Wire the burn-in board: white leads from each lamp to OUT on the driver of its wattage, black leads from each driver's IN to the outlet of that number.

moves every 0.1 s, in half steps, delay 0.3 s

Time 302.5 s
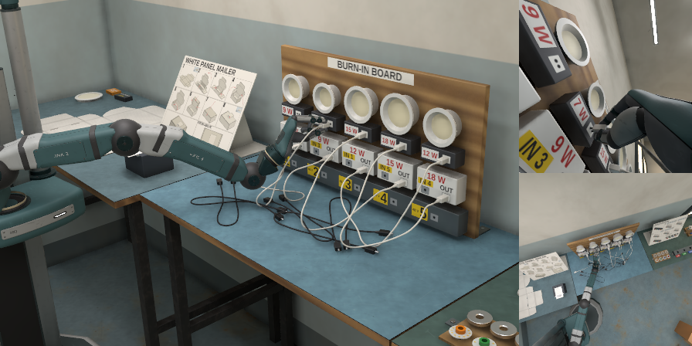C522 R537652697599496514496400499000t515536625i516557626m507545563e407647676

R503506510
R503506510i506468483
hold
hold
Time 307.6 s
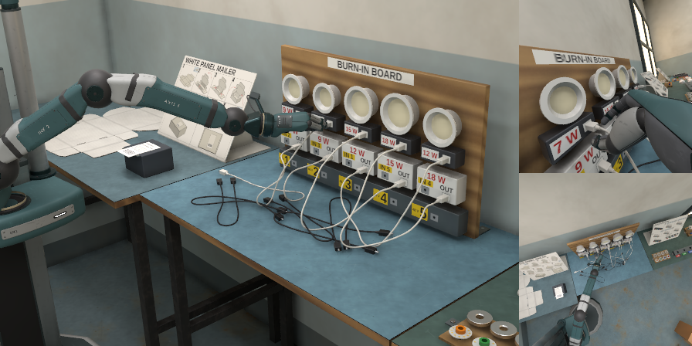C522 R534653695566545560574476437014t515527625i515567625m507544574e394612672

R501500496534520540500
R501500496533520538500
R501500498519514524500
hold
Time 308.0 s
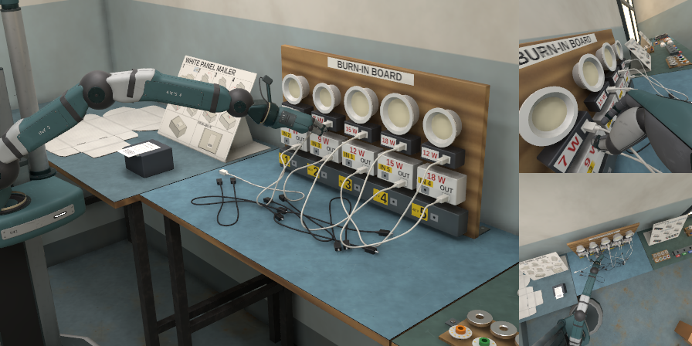C522 R534652694560547565569510429014t515527625i515567625m507544574e395613672

R498500499501500503500
hold
R500500500500500500500
hold
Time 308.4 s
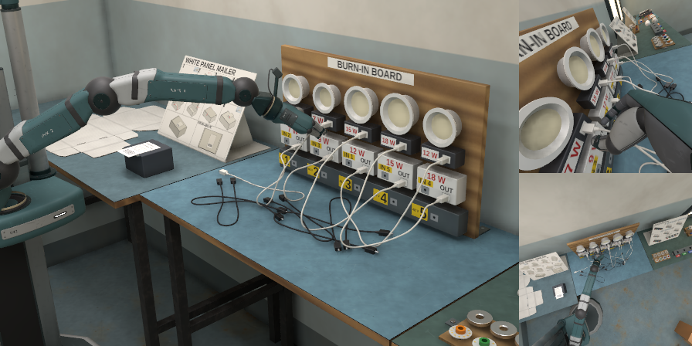C522 R534652694558548566558533426014t515527625i515567625m507544574e397617672

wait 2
Rt500506500i500496500
hold
Rt500506500i500496500
Rt500505500i500495500
hold
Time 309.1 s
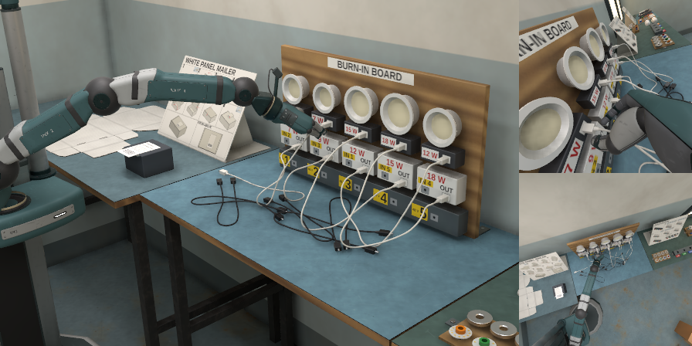C522 R534652694558548566558533426012t515528625i516566625m507544574e397617672

Rt500501500i500499500
Rt500508498i501494498m500500499
Rt500501499i500499500m499500500
Rt500506498i501495499m500500499
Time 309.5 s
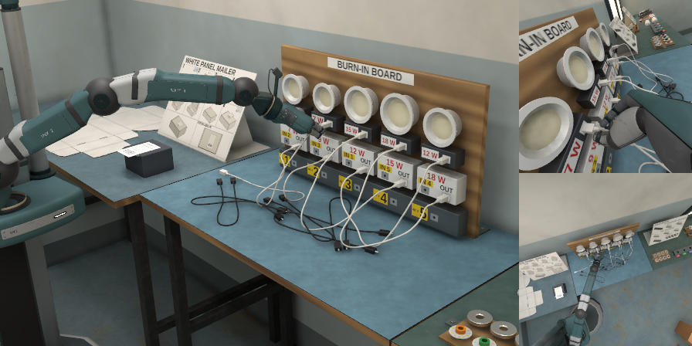C522 R534652694558548566558533426002t516535625i516560625m507544574e397617672

Rt500509497i501492498m500500497
R501500498t501512496i502489496
R504500501t499496501i499503501m500500502
R503498503t499494502m500500502
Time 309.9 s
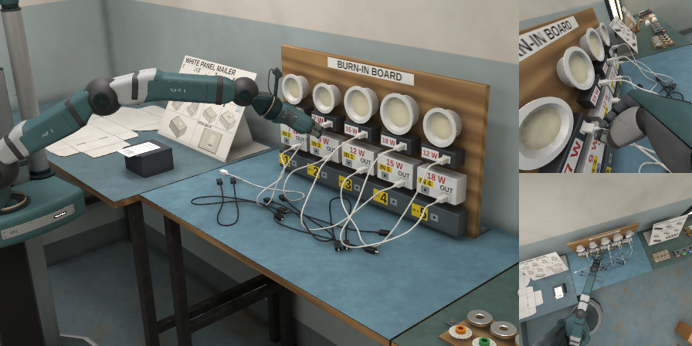C522 R534652694557548566558533426000t516538624i516558625m506544574e397617672

R502498505t500493502i499504502
R502498505i500502501m500500501
R504500506t501500500i500499500
R504500506500498500500i500499499
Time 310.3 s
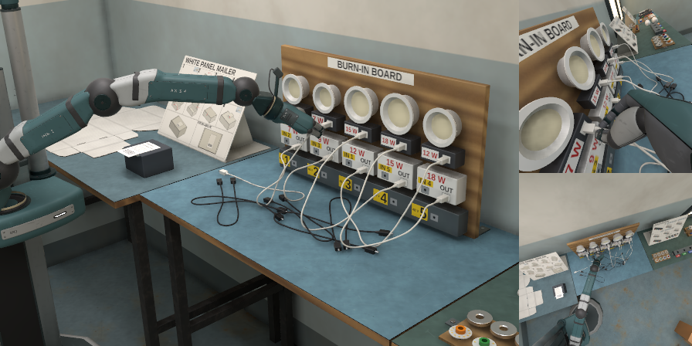C522 R535652695557548566558533426000t515538624i516557625m507544574e398618672

R504500508
R504500508i500499500
R506500507i500499500
R506500507
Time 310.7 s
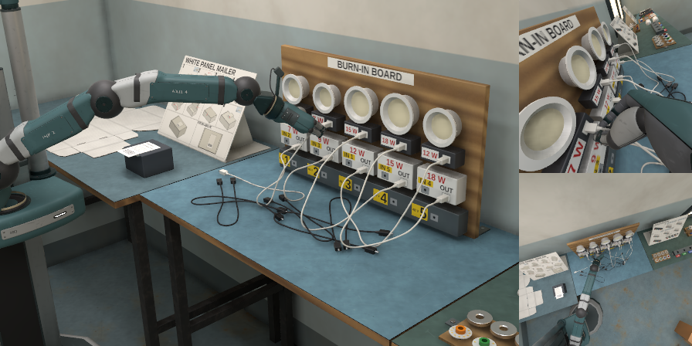C522 R535652695557548566558533426001t515535625i516558626m507544574e398619672

R505500510i500499500
Rt500501499i500499500
R504500512
Rt500501499
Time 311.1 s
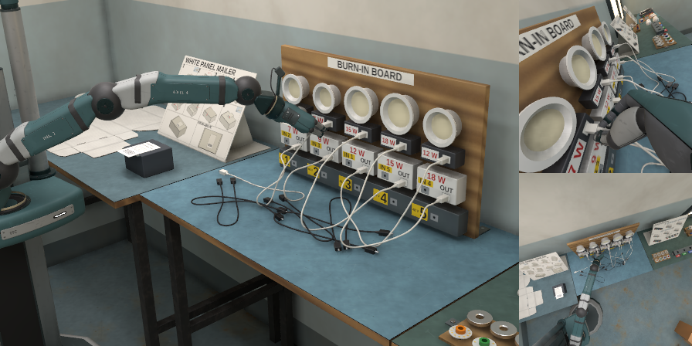C522 R536652695557548566558533426001t515535625i516558625m507544574e399621673

hold
Rt500502500
Ri500498499
R505500510
Rt501501500
hold
Ri500497500
hold
R503500510t501490500i500508500
R500498504t501488500i500510499
R498498499t501489500i500511499
R496498494500500500500t500496500i500508500
